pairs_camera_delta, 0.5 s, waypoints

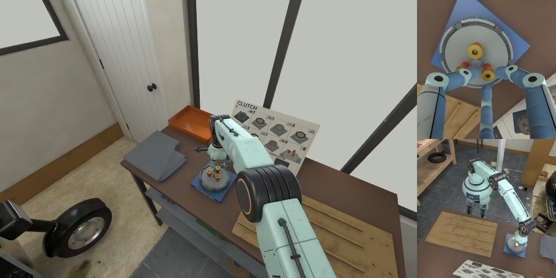R 41 126 832, -1 72 70, 48 -61 63, 31, tips 0 -23 147, 21 12 146, -20 11 147. Base. Camera 776, 0 -72 -70

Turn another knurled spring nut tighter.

position x=+4 y=+15 z=+18 rotation rx=-0.1 ry=-9.4 rz=-9.3 grip=-10 thumb thumb_x=+0 thumb_y=+5 thumb_z=+0 index index_x=-4 index_y=-3 index_z=+0 middle middle_x=+5 middle_y=-3 middle_z=+0 | base forward=+0 left=+0 turn_left=+0.0
